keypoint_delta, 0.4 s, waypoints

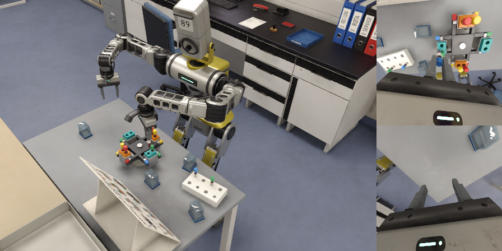R -393 1029 1468, 0 100 0, -95 0 -30, 62. L -158 982 1105, 1 100 0, -43 1 90, 15. Base. Camera 1202, 1 64 77, 100 -2 0

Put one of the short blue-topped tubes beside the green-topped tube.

R500500499 L492528504502500496498500504 B499500499
